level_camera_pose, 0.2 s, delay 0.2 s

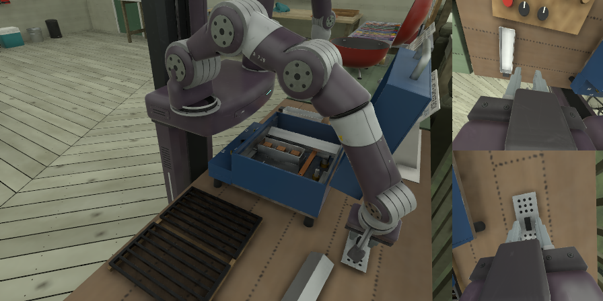R 336 546 425, 21 91 36, 85 1 -52, 32. L 350 376 1064, 0 100 0, -53 0 -85, 28. Base. Camera 594, 0 56 83, 100 0 0
R584637356521591536585501448032 L588594516500600500447500415028 B500500500

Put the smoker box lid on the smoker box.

R584642356521591536585501448032
